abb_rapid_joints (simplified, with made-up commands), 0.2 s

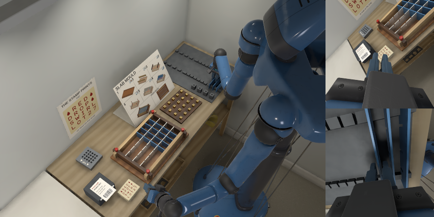R joints 83 5 91 0 -96 42, 128 -603 43, 0 0 -100, -82 57 0, 16. L joints 32 12 102 57 -100 -109, 542 290 251, 49 -66 -57, -82 -14 -55, 10. Torso joints 815. Base. Camera 484 873 1580, 0 -62 -79, -100 -2 2
T_ROB_R: MoveAbsJ [82.9,5.1,90.7,0.0,-95.6,41.8], v10, fine, tool0;
T_ROB_R: g_MoveTo 16.2;
T_ROB_L: MoveAbsJ [32.2,12.1,102.1,56.6,-100.2,-109.4], v10, fine, tool0;
T_ROB_L: g_MoveTo 10.1;
Set_torso [814.7];
Set_base [0.0,0.0,0.0];

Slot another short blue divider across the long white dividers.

T_ROB_R: MoveAbsJ [82.9,5.1,90.6,-0.1,-95.4,41.8], v10, fine, tool0;
T_ROB_R: g_MoveTo 0.2;
